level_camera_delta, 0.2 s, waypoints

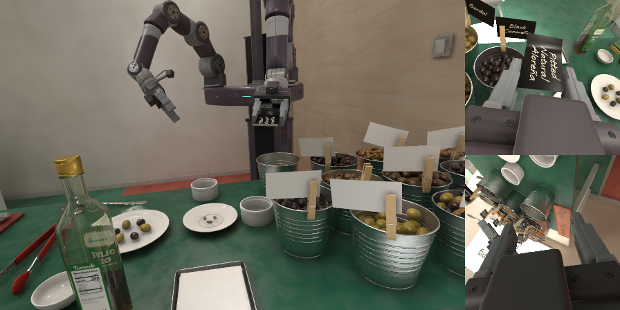R -223 106 920, 59 69 -42, -7 57 82, 74. L 82 102 626, -25 39 -88, -97 -7 25, 56. Camera 376, -2 29 96, 100 7 0

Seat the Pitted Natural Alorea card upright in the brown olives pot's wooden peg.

R500499500500501500500 L521497477494466537497
